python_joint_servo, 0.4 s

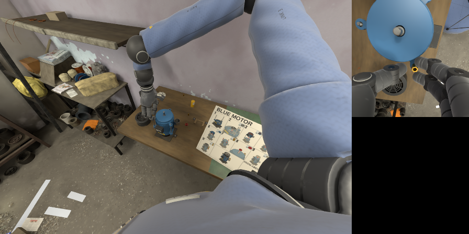R joints 113 27 -114 122 -68 10 42, 622 -62 188, 1 1 -100, -77 63 0, 11, tips 0 -18 177, 15 17 178, -15 15 178. Torso joints 750. Base. Head -20 49. Camera 130 -31 712, 61 -22 -76, -34 -94 0
arm.servo_j([1.977, 0.471, -1.988, 2.129, -1.189, 0.179, 0.735])
arm.gripper.move(0.011)
arm.move_thumb(0.000, -0.018, 0.177)
arm.move_index(0.015, 0.017, 0.178)
arm.move_middle(-0.015, 0.015, 0.178)
torso.move(0.750)
base.move(0.000, 0.000, 0.000)
head.move(-0.345, 0.855)

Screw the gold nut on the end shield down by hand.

arm.servo_j([1.974, 0.459, -1.987, 2.111, -1.194, 0.187, 0.728])
arm.gripper.move(0.012)
arm.move_thumb(0.000, -0.017, 0.177)
arm.move_index(0.015, 0.015, 0.178)
arm.move_middle(-0.015, 0.016, 0.178)
head.move(-0.343, 0.853)
